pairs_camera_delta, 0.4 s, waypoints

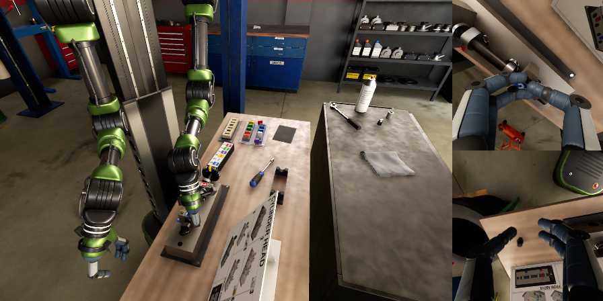R -322 324 664, 3 78 62, 38 -59 72, 35, tips 0 -27 146, 12 25 147, -12 25 147. L -112 228 810, -3 68 74, 31 71 -64, 0, tips 0 8 128, 12 -10 132, -12 2 126. Base. Camera 1599, -2 -79 -62

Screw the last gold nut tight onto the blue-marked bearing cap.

R: position x=+1 y=-1 z=+0 grip=+1 thumb thumb_x=+0 thumb_y=+0 thumb_z=+0 index index_x=+0 index_y=+0 index_z=+0 middle middle_x=+0 middle_y=+0 middle_z=+0 | L: position x=+0 y=-6 z=-5 rotation rx=-0.2 ry=-11.2 rz=-8.8 grip=+7 thumb thumb_x=+0 thumb_y=+7 thumb_z=+0 index index_x=+0 index_y=-6 index_z=-1 middle middle_x=+0 middle_y=-13 middle_z=+2 | base forward=+0 left=+0 turn_left=+0.0
